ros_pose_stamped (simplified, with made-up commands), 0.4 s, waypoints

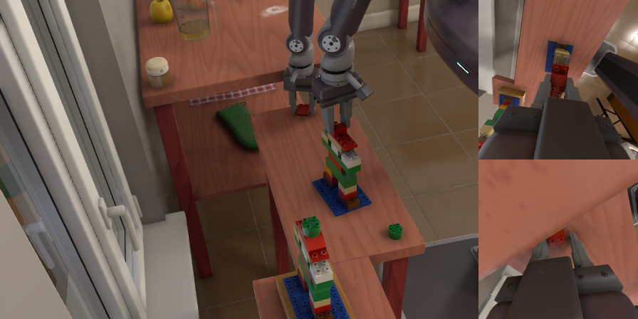R 389 -339 781, 0 1 -100, -92 39 0, 45. L 382 -13 966, 0 0 -100, -98 -21 0, 30. Base. Camera 656 958 1759, -3 -75 -65, -98 15 -12
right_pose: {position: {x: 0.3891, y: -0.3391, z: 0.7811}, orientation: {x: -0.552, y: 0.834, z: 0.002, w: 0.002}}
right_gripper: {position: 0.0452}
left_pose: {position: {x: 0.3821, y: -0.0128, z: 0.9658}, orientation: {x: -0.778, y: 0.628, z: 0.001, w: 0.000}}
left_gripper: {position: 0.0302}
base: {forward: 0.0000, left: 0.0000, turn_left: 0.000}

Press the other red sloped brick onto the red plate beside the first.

right_pose: {position: {x: 0.3904, y: -0.3398, z: 0.7810}, orientation: {x: -0.552, y: 0.834, z: 0.002, w: 0.001}}
right_gripper: {position: 0.0052}
left_pose: {position: {x: 0.3825, y: -0.0126, z: 0.9574}, orientation: {x: -0.778, y: 0.629, z: 0.001, w: 0.001}}
left_gripper: {position: 0.0000}
base: {forward: 0.0002, left: 0.0002, turn_left: 0.000}
